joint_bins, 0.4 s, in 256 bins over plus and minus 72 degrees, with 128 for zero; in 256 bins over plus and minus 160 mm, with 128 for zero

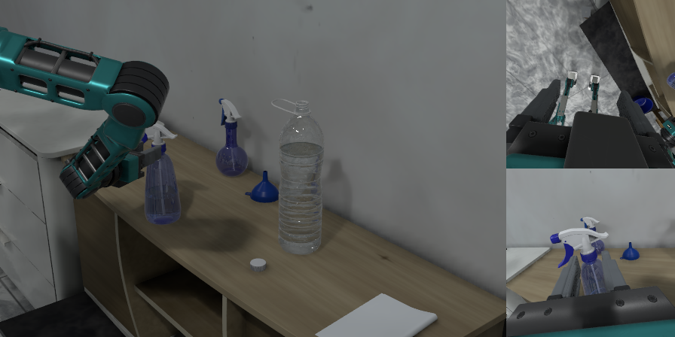R joints -1 80 -60 119 -56 -76 -45, 385 -431 183, 94 -34 -8, -35 -94 -5, 36. L joints 92 8 -82 78 -90 99 -110, 473 -16 325, 0 0 -100, 0 -100 0, 94. Torso joints 168. Camera -956 -847 724, 91 13 -39, 14 -99 -1

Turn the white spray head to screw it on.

142 151 145 159 208 133 119 116 128 128 128 128 128 128 128 255 128
